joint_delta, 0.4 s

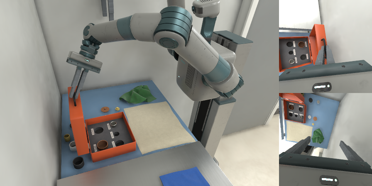R joints 166 -17 146 82 22 95 146, 503 -278 514, 0 0 -100, 9 -100 0, 128. L joints 133 9 -127 85 -80 77 -19, 732 123 307, 46 35 -81, 87 2 50, 8. Torso joints 656. Base. Camera 673 789 749, -26 -78 -57, -95 31 2

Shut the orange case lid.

L551522506645486495612499 B500500500
